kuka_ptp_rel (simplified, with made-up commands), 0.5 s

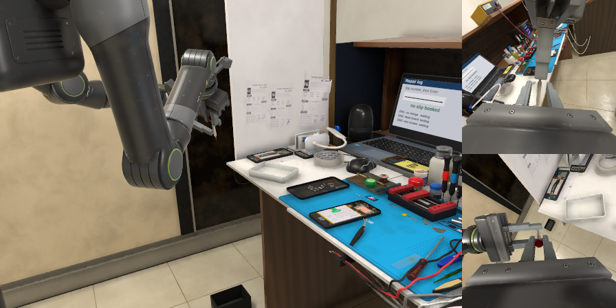R joints 10 -1 116 8 -87 -158, 539 -182 196, 61 18 -77, -18 -92 -35, 15. L joints 48 -14 32 65 -76 -132, 563 -173 169, -18 -91 -37, -77 37 -53, 30. Torso joints 829. Camera -392 -607 428, 88 35 -31, 35 -93 -7

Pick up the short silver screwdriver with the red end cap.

R: PTP_REL {A1 -0.88, A2 4.13, A3 0.46, A4 3.68, A5 0.87, A6 8.07}
R: GRIP(0.0)
